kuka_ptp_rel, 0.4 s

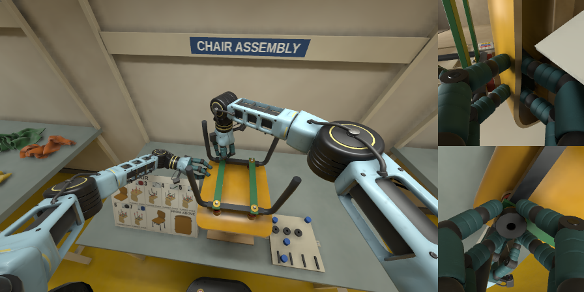R joints 94 -1 -98 55 -82 86 25, 545 25 1060, 0 0 -100, -87 -50 0, 12, tips 19 -16 130, 19 13 131, -19 15 130, -19 -13 131. L joints 56 36 -82 55 -19 73 61, 511 87 979, -11 -98 -17, 10 16 -98, 1, tips 18 10 130, 19 -7 130, -19 -7 130, -19 11 130. Torso joints 799. Base. Camera 137 8 1503, 72 6 -70, 8 -100 0

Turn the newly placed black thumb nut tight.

R: PTP_REL {A1 0.20, A2 0.07, A3 -0.50, A4 0.12, A5 0.59, A6 -0.18, A7 22.16}
R: GRIP(0.0)
R: SET_thumb({thumb_x 0.0, thumb_y 25.5, thumb_z -13.3})
R: SET_index({index_x 0.0, index_y -34.1, index_z -23.9})
R: SET_middle({middle_x 0.0, middle_y -37.5, middle_z -23.5})
R: SET_ring({ring_x 0.0, ring_y 33.6, ring_z -24.3})
L: GRIP(0.0)
